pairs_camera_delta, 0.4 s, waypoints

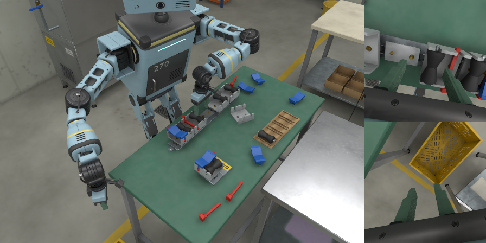R -308 322 1208, 3 72 70, 19 68 -71, 32. L 97 -62 1545, 3 72 69, -66 53 -53, 67. Base. Camera 1150, -3 -72 -69

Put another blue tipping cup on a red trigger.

R: position x=+1 y=+0 z=+0 rotation rx=+0.0 ry=-0.1 rz=+0.1 | L: position x=+134 y=-35 z=+31 rotation rx=+0.1 ry=+1.5 rz=+1.7 grip=+43 | base forward=+0 left=+0 turn_left=+0.0
